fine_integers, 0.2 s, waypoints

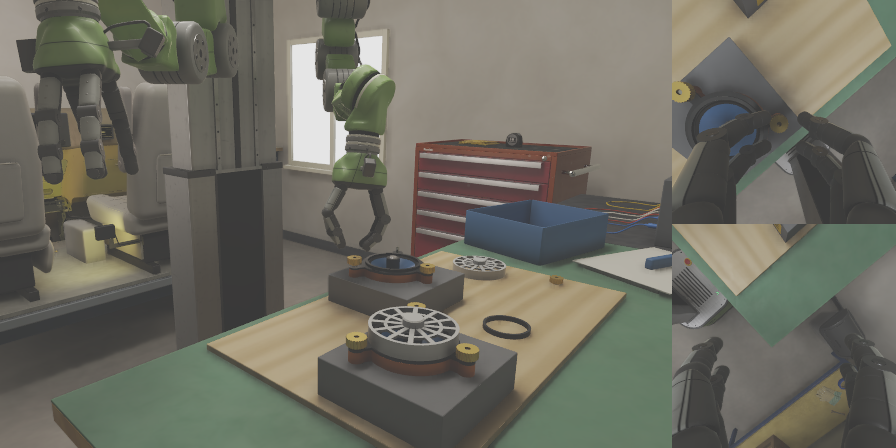R 357 -503 284, 15 2 -99, 78 -61 11, 126, tips 18 -74 147, 18 74 147, -18 74 147, -18 -74 147. L 373 -93 124, 5 -19 -98, -67 -73 11, 27, tips 18 22 147, 18 -22 147, -18 -22 147, -18 22 147. Base. Camera 907 -726 351, -65 72 -23, 74 67 1
35714,-50296,28397,27688,13610,2247,12610,1842,-7385,14667,1842,7367,14673,-1842,7366,14673,-1842,-7366,14673,37287,-9269,12353,27734,-10707,1775,2747,1819,2162,14704,1842,-2185,14674,-1842,-2192,14660,-1842,2205,14655,0,0,0

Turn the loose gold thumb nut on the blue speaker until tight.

35685,-50321,28351,27684,13685,2311,12610,1842,-7381,14669,1842,7362,14675,-1842,7362,14675,-1842,-7362,14674,36526,-8550,10521,30401,-9292,-2652,2785,1821,2179,14707,1842,-2217,14683,-1842,-2182,14665,-1842,2187,14655,1,-3,0
